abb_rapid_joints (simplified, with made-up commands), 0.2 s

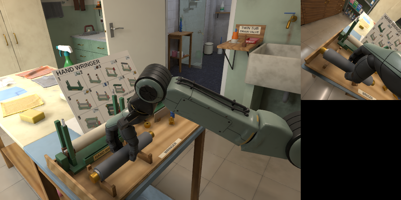R joints 26 8 107 -13 -85 23, 537 -253 876, -5 7 -100, 62 -78 -9, 35, tips 19 28 149, 31 82 150, 8 82 149, -13 49 72. Torso joints 692. Base. Camera 540 224 1282, -16 -88 -45, -98 20 -4
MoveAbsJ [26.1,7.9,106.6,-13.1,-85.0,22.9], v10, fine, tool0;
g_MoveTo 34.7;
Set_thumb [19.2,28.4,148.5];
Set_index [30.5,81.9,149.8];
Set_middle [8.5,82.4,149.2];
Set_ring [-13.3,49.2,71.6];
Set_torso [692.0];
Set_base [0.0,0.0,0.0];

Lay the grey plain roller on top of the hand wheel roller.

MoveAbsJ [27.5,13.7,109.3,-12.4,-93.2,19.8], v400, fine, tool0;
g_MoveTo 20.1;
Set_thumb [22.2,59.5,139.2];
Set_index [28.5,65.5,145.0];
Set_middle [7.8,67.9,144.1];
Set_ring [-13.3,49.6,69.5];
